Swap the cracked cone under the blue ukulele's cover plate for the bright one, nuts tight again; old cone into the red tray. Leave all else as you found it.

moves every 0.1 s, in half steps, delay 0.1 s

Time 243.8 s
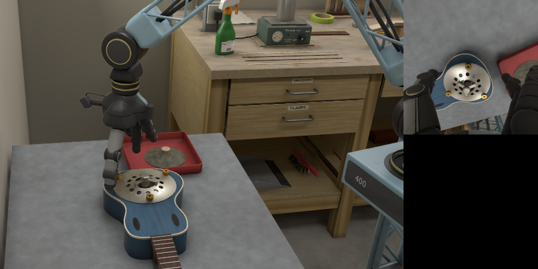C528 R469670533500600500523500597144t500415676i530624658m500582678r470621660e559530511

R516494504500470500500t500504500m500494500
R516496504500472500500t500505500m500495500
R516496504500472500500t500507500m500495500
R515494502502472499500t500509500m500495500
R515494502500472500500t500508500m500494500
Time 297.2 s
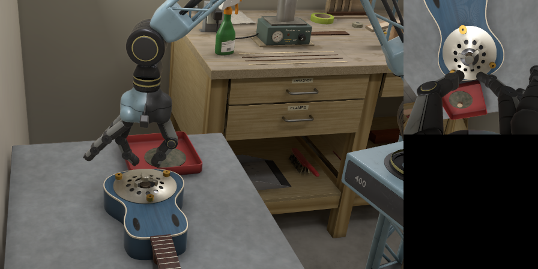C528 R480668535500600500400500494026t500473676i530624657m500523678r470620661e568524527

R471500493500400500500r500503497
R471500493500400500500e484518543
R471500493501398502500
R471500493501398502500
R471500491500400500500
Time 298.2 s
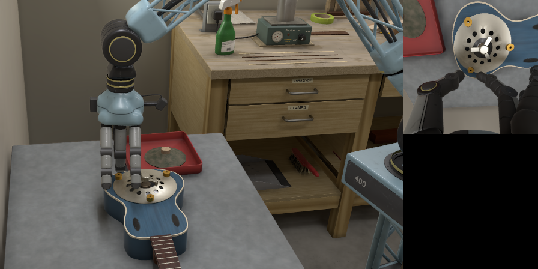C528 R466668531500600500517500402026t500474676i530624657m500523678r470625657e561533546

hold
hold
hold
R499504498t500502500m500498500
R499510498
R499518498t500505499i500496504m500493498r500495505
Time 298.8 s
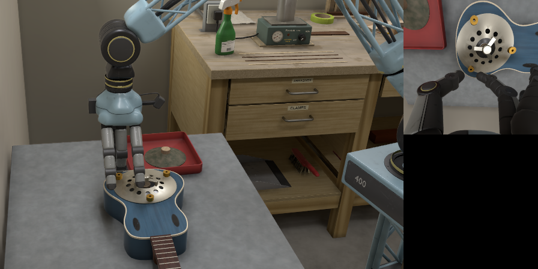C528 R465669531500600500524500403025t500474676i530624657m500523678r470625657e560534547

R501526498t500502500i500501500m500499500r500501500
R501526498t500503499i500499501m500497499r500499501
R500524500t500500501i500501499m500502501r500502498
R501518502i500502498m500502501
R501512502t500500501i500503497m500500501
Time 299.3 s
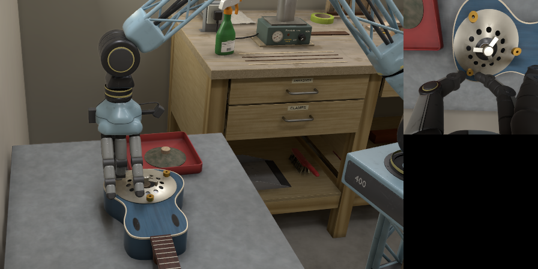C528 R465675531500600500524500403018t500477675i530621660m500519677r470622659e557537547

Rt500504500m500496500
R500500500t500506500m500495500
Rt500503499m500497499r500502498
Rt500506498i500499500m500493497r500499501
Rt500505498i500496503r500495504
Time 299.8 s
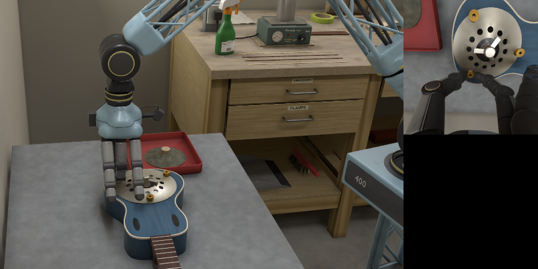C528 R465676531500600500524500403013t500480676i530621661m500517678r470622660e557537547

Rt500505498i500495504r500493505
Ri500497502r500493505
R500500500500504500500i500499501r500492506
R500500500500522500500r500492505
R500500500500546500500i500501499r500493505
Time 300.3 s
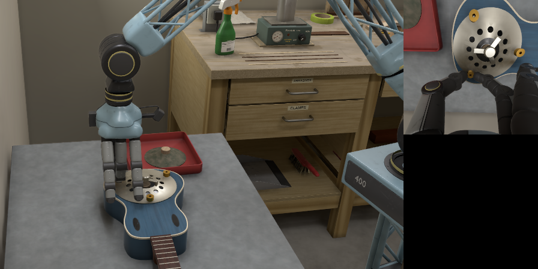C528 R465676531500600500523500403011t500481676i530610669m500516677r470613666e556537547

R499500498500570500500
R499500498499586498500r500496502
R499500498499592498500r500499500
R499500498500594500500r500499500
R502500499500594500500m500494499r500497501e500494467
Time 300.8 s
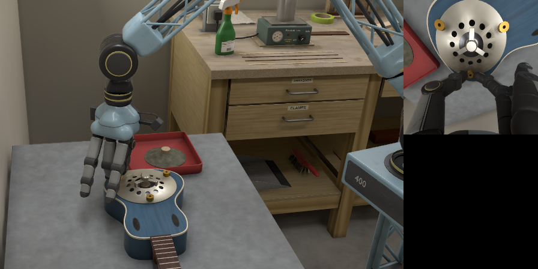C528 R465676531500600500462500408011t500481675i530607671m500516677r470604672e556535539

R502500499500594500500
R500502500500594500500i500504497r500496502
R499502498500594500500
R499502498499594498500
R500502500498594499500
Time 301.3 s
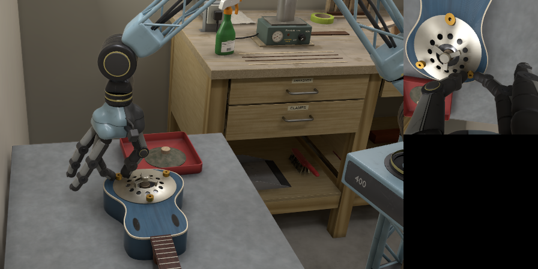C528 R465676531500600500405500468011t500481675i530606671m500516678r470601673e555534529

R500502500500594500500
R500502500500594500500
R500502500500594500500
R500502500500594500500
R500502500500594500500
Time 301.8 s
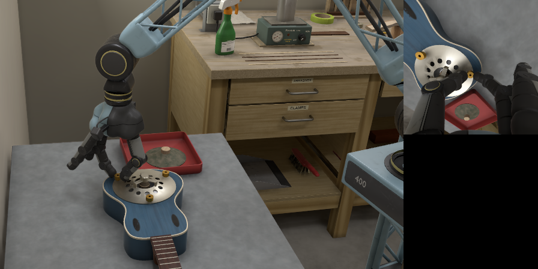C528 R465676531500600500414500550011t500481675i530606672m500516678r470600674e555534519

R500504500500594500500
R500502500500594500500
R501502502499594498500
R501502502499594498500
R500502500500594500500
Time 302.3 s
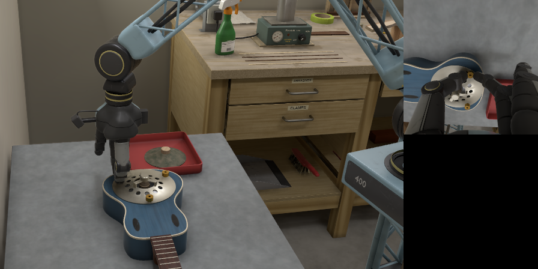C528 R466676531500600500481500598011t500481675i530606672m500515678r470600674e553535509

R500502500500594500500
R501502502500592500500e495508466
R499502502500582500500
R499502502500568500500
R499502502500540500500
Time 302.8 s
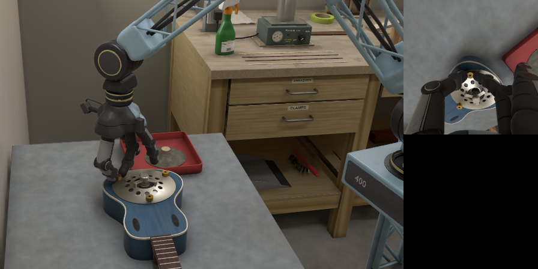C528 R466676531500600500559501581011t500481676i530606672m500515678r470600674e553537499

R499502502
hold
hold
R501500502t500502500i500503498m500497499
R501498502t500499500i500501500m500499500
Rm500501500
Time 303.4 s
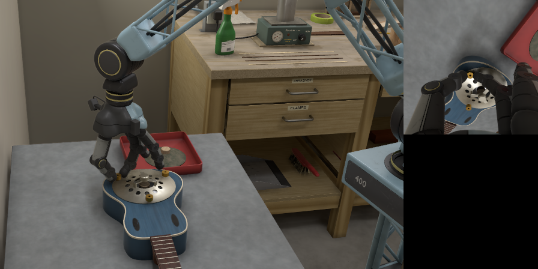C528 R466676531499600500572501569012t500480676i530606672m500515678r470600674e552537497

R498500501500496500500
R498500501500474500500t500499500i500499500m500502500
R498500501502448499500i500499501m500502500r500502499
R499498502502424499500t500497500i500498501m500503500
R500498500500408500500
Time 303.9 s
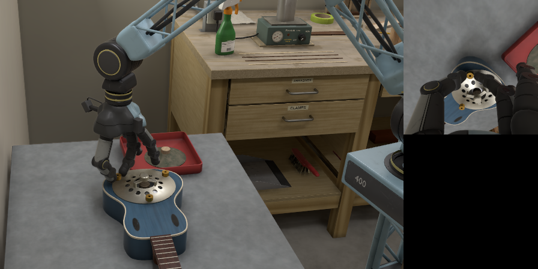C528 R465676531500600500553500585016t500479676i530606672m500518678r470601673e552537499

R500500500500402500500i500501499
R500500500500400500500t500500499i500511493m500502500r500511493
R499498498500400500500t500501500i500516489r500516490
R500496500500400500500r500516490
R500496500500400500500t500500501i500508494r500512491
